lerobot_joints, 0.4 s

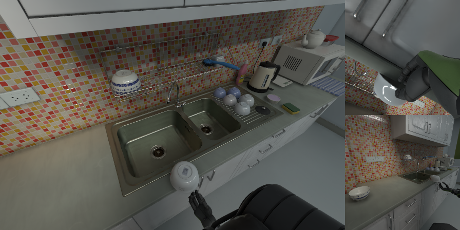R joints -24 10 50 76 -169, 269 -255 -21, 66 4 75, 75 11 -66, 18, tips 15 30 125, 21 63 126, 4 64 125, -12 64 121. Torso joints 771. Base. Head -29 43. Camera 123 -40 702, 64 -35 -68, -48 -88 0
{"j1.pos": -23.9, "j2.pos": 9.5, "j3.pos": 50.1, "j4.pos": 76.2, "j5.pos": -168.8, "grip.pos": 19, "thumb_x.pos": 15.0, "thumb_y.pos": 30.5, "thumb_z.pos": 124.7, "index_x.pos": 20.9, "index_y.pos": 63.2, "index_z.pos": 125.5, "middle_x.pos": 3.8, "middle_y.pos": 63.5, "middle_z.pos": 125.3, "ring_x.pos": -12.4, "ring_y.pos": 63.8, "ring_z.pos": 121.0, "t1.pos": 771.4, "forward.pos": 0.0, "left.pos": 0.0, "turn_left.pos": 0.0, "pan.pos": -28.6, "tilt.pos": 43.0}

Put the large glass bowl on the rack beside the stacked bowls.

{"j1.pos": -27.4, "j2.pos": 9.9, "j3.pos": 53.6, "j4.pos": 73.9, "j5.pos": -169.0, "grip.pos": 19, "thumb_x.pos": 15.2, "thumb_y.pos": 30.5, "thumb_z.pos": 124.8, "index_x.pos": 20.9, "index_y.pos": 63.9, "index_z.pos": 125.5, "middle_x.pos": 3.8, "middle_y.pos": 63.5, "middle_z.pos": 125.3, "ring_x.pos": -12.4, "ring_y.pos": 63.7, "ring_z.pos": 121.1, "t1.pos": 771.4, "forward.pos": 0.0, "left.pos": 0.0, "turn_left.pos": 0.0, "pan.pos": -28.6, "tilt.pos": 43.0}
